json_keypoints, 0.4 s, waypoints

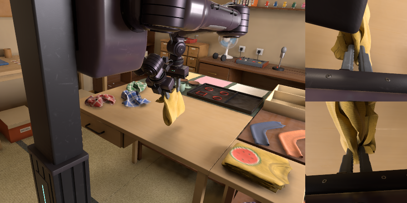R 500 23 971, 18 2 -98, -19 98 -1, 11. L 388 -5 972, 61 11 -78, 18 -98 0, 8. Base. Camera -349 -559 1332, 70 60 -39, 67 -74 6
{"right": {"points": [478.2, 20.0, 1088.9, 503.0, 7.4, 971.2, 497.3, 37.6, 970.8]}, "left": {"points": [314.3, -17.8, 1066.0, 390.2, -18.8, 971.9, 385.1, 9.2, 971.8]}, "base": [0.0, 0.0, 0.000]}

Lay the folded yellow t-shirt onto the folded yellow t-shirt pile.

{"right": {"points": [475.0, 5.1, 1090.8, 499.7, -3.8, 973.0, 494.9, 21.9, 972.9]}, "left": {"points": [310.7, -32.3, 1067.1, 386.3, -30.1, 973.2, 382.0, -6.4, 973.4]}, "base": [1.7, -42.7, -0.024]}
